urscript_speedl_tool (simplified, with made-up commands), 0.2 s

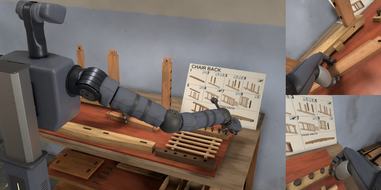R 406 943 1535, -15 88 45, 93 -2 36, 3, tips 15 33 124, 16 58 126, 6 44 68, -9 40 60, -21 40 54. L -89 967 1706, 0 100 0, -53 0 -85, 34, tips 15 -23 124, 23 -71 125, 6 -71 125, -10 -43 56, -22 -41 51. Base. Camera 1000, 0 43 90, 100 1 0

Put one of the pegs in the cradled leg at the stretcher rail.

right: speedl(in_tool([0.000, 0.000, 0.000, 0.00, 0.00, 0.00]), a=5)
right: rq_move(255)
right: set_thumb([0.000, 0.000, 0.000])
right: set_index([0.000, 0.000, 0.000])
right: set_middle([0.000, 0.000, -0.007])
right: set_ring([0.000, 0.005, -0.008])
right: set_little([0.000, 0.002, -0.006])
left: speedl(in_tool([0.000, -0.001, -0.107, 0.00, 0.00, 0.00]), a=5)
left: rq_move(205)
left: set_thumb([0.000, 0.000, 0.000])
left: set_index([0.000, 0.000, 0.000])
left: set_middle([0.000, 0.000, 0.000])
left: set_ring([0.000, 0.000, 0.000])
left: set_little([0.000, 0.000, 0.000])
set_base([0.000, 0.000, 0.00])
